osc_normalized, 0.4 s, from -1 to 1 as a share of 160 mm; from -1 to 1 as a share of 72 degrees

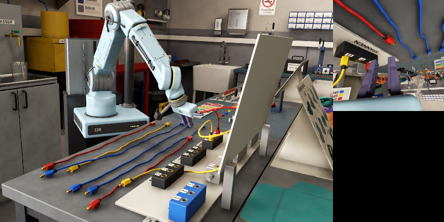R 557 203 81, -9 46 -88, -98 -20 -1, 20. Camera 1506 -349 393, -87 43 -24, 43 90 4

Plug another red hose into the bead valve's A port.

[-0.003, 0.003, -0.173, 0.000, 0.005, 0.341, 0.46]
